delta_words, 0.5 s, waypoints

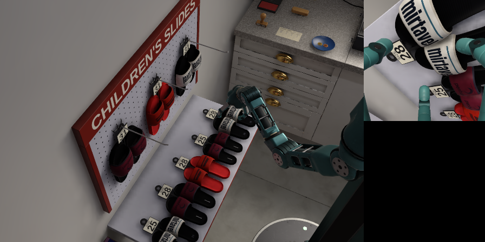R 203 1363 1121, -25 96 13, 2 14 -99, 94, tips 0 -55 152, 48 28 152, -47 27 152. Camera 1444, -1 79 62, 100 1 0

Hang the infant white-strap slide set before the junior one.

R left 2 down 54 tipnear 3 tipright 6t500499500i500500500m500500500
